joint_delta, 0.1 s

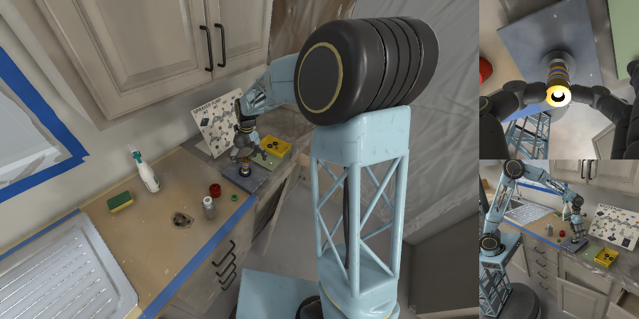R joints -28 24 -1 103 0 53 80, 630 291 1043, 1 0 -100, 60 -80 1, 25, tips 0 -26 157, 30 95 176, 0 22 160, -30 94 176. Torso joints 485. Base. Head 10 44. Camera 21 218 1640, 71 12 -70, 17 -99 0

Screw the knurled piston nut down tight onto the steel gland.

R467500452503531502695485t500521489i500500500m500466478r500500500 B500500500
